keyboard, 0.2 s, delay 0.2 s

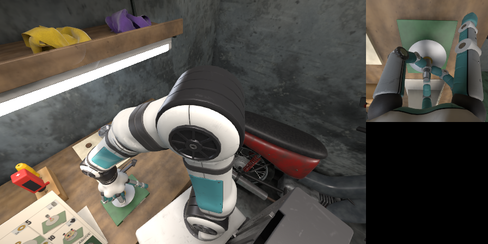R -261 657 225, 0 100 0, -7 0 -100, 16, tips 0 -16 131, 98 -32 141, 9 13 132, -10 14 132, -90 -29 145. Base. Camera 730, 0 71 70, 100 0 0

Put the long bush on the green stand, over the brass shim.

> z3 middle 1 0 0 ring -1 1 0
